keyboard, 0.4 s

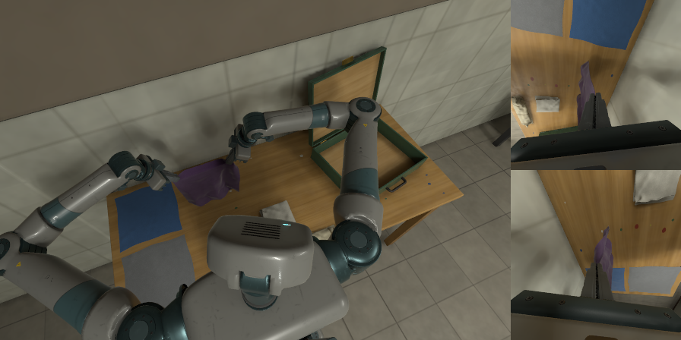R -137 872 608, -43 90 12, 1 13 -99, 3. L -341 870 530, 24 89 38, -66 -13 74, 3. Base. Camera 1168, -3 84 54, 100 4 0

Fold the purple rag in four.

R> d1 r3 s2 i1 q1 L> r3 s2 e1 j1
